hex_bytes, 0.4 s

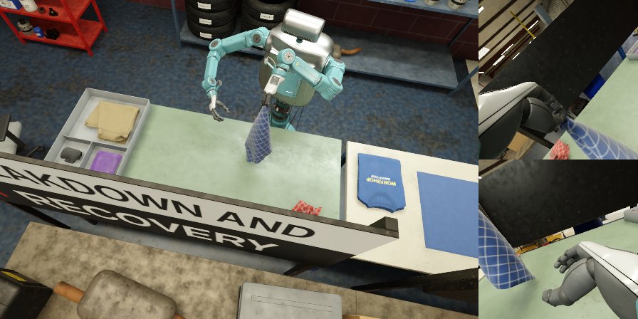R -19 1404 1039, 77 46 -45, -51 0 -86, 49, tips 15 15 125, 21 79 126, 4 79 126. L 180 1052 857, -10 97 -23, 38 25 89, 0, tips 15 -49 121, 22 -55 126, 4 -50 122. Base. Camera 1585, 4 89 46, 100 -5 0

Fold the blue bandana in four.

8008008008008008007E380080080080080080080080080076C79F8117F7742514FFF800800800800800800800800800800800800
